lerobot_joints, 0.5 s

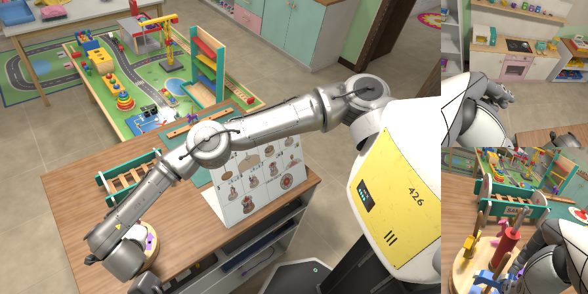R joints 79 16 -96 38 -110 91 -31, 728 -146 135, 20 -5 -98, -22 -98 1, 0, tips 17 39 134, 17 61 135, 7 49 67, -11 46 60. L joints 66 58 -27 100 -107 83 -84, 658 140 558, 13 -73 -67, -86 -42 30, 104, tips 9 10 133, 25 -112 135, 7 -113 135, -11 -113 131. Torso joints 848. Base. Camera 540 265 1009, -13 -67 -73, -99 16 3
{"right_j1.pos": 78.8, "right_j2.pos": 16.0, "right_j3.pos": -95.7, "right_j4.pos": 37.8, "right_j5.pos": -110.2, "right_j6.pos": 90.8, "right_j7.pos": -31.3, "right_grip.pos": 0, "right_thumb_x.pos": 16.6, "right_thumb_y.pos": 38.6, "right_thumb_z.pos": 134.0, "right_index_x.pos": 17.3, "right_index_y.pos": 61.4, "right_index_z.pos": 134.8, "right_middle_x.pos": 7.3, "right_middle_y.pos": 48.6, "right_middle_z.pos": 67.5, "right_ring_x.pos": -10.8, "right_ring_y.pos": 46.3, "right_ring_z.pos": 60.1, "left_j1.pos": 66.2, "left_j2.pos": 58.1, "left_j3.pos": -27.4, "left_j4.pos": 99.9, "left_j5.pos": -106.8, "left_j6.pos": 82.8, "left_j7.pos": -84.1, "left_grip.pos": 100, "left_thumb_x.pos": 8.8, "left_thumb_y.pos": 9.9, "left_thumb_z.pos": 133.1, "left_index_x.pos": 24.9, "left_index_y.pos": -112.5, "left_index_z.pos": 134.8, "left_middle_x.pos": 6.5, "left_middle_y.pos": -112.6, "left_middle_z.pos": 135.3, "left_ring_x.pos": -11.4, "left_ring_y.pos": -113.2, "left_ring_z.pos": 131.3, "t1.pos": 847.7, "forward.pos": 0.0, "left.pos": 0.0, "turn_left.pos": 0.0}

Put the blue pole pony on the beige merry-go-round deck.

{"right_j1.pos": 78.4, "right_j2.pos": 15.9, "right_j3.pos": -96.1, "right_j4.pos": 38.1, "right_j5.pos": -110.6, "right_j6.pos": 89.8, "right_j7.pos": -31.8, "right_grip.pos": 0, "right_thumb_x.pos": 15.6, "right_thumb_y.pos": 51.9, "right_thumb_z.pos": 130.0, "right_index_x.pos": 19.5, "right_index_y.pos": 48.9, "right_index_z.pos": 130.1, "right_middle_x.pos": 7.3, "right_middle_y.pos": 48.5, "right_middle_z.pos": 67.4, "right_ring_x.pos": -10.8, "right_ring_y.pos": 45.6, "right_ring_z.pos": 60.2, "left_j1.pos": 66.2, "left_j2.pos": 58.1, "left_j3.pos": -27.4, "left_j4.pos": 99.9, "left_j5.pos": -106.9, "left_j6.pos": 82.8, "left_j7.pos": -84.1, "left_grip.pos": 100, "left_thumb_x.pos": 8.8, "left_thumb_y.pos": 9.9, "left_thumb_z.pos": 133.1, "left_index_x.pos": 24.9, "left_index_y.pos": -112.5, "left_index_z.pos": 134.8, "left_middle_x.pos": 6.5, "left_middle_y.pos": -112.5, "left_middle_z.pos": 135.3, "left_ring_x.pos": -11.4, "left_ring_y.pos": -113.2, "left_ring_z.pos": 131.3, "t1.pos": 847.8, "forward.pos": -0.1, "left.pos": 0.0, "turn_left.pos": 0.0}
